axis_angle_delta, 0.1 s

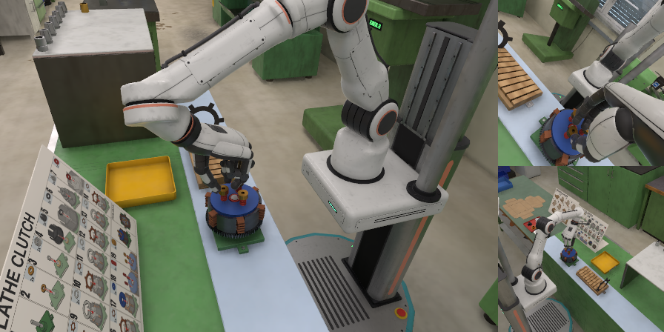R 493 93 992, -7 -2 -100, -95 -30 7, 18, tips 22 49 175, 35 87 176, 8 90 178, -14 58 85, -31 58 76. Base. Camera 643 704 1498, -26 -77 -59, -95 30 4

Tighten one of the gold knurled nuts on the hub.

position: -1.4 1.0 0.2; rotation: -0.01 0.00 1.00 29.5; gripper: 2.3; thumb: -0.1 -0.5 0.1; index: -0.1 0.1 0.1; middle: 0.1 0.0 0.0; ring: 0.0 -0.1 0.6; little: 0.1 -0.2 0.4
base: 0.0 0.0 0.0
